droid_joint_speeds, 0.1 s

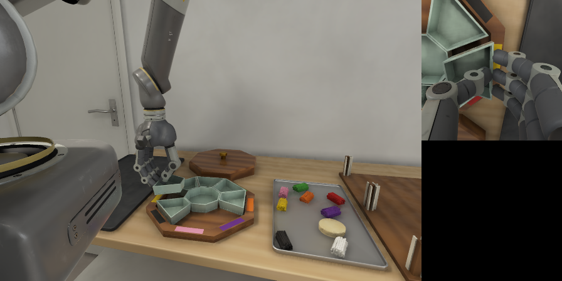R joints 51 43 47 124 -67 43 -52, 484 -77 903, -1 0 -100, 22 97 0, 0, tips 0 -11 175, 30 8 178, 0 9 178, -30 10 177. Torso joints 832. Base. Camera -155 -222 1193, 96 -1 -27, -2 -100 -2

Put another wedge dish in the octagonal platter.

[-0.01, 0.02, -0.05, 0.00, -0.02, -0.05, 0.06, 1.00, 0.000, 0.000, 0.000, 0.000, 0.000, 0.000, 0.000, 0.000, 0.000, 0.000, 0.000, 0.000, -0.001, 0.000, 0.000, 0.00]
